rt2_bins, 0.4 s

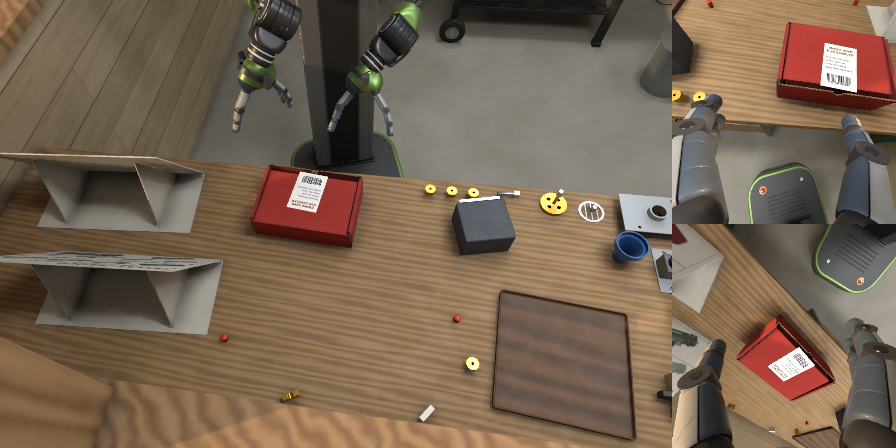R 378 -258 221, 6 -9 -99, -53 84 -10, 126, tips 0 -75 145, 12 74 147, -12 74 147. L 414 -21 155, 69 -21 -69, -29 -96 0, 126, tips 0 75 145, 12 -74 147, -12 -74 146. Base. Camera 1211 -173 1057, -51 4 -86, 16 99 -4

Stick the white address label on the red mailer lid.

1 128 128 128 128 128 128 0 128 128 128 128 128 128 128 128 128 128 128 128 128 128 128 0 128 128 128 128 128 128 128 128 128 128 128 128
